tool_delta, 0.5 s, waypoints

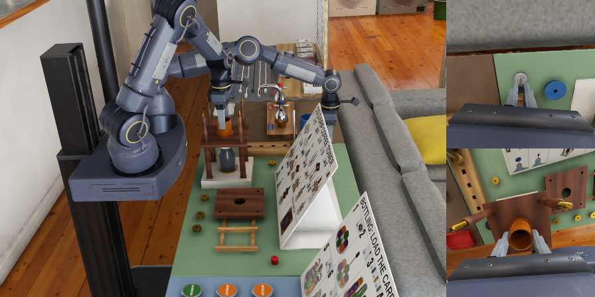R -48 721 1576, 0 100 0, -21 0 -98, 47. L 333 874 1710, 0 100 0, -21 0 -98, 11. Base. Camera 933, -3 46 89, 100 7 0

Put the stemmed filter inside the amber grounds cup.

R500500500500500501516 L500500500500500500490 B500500500
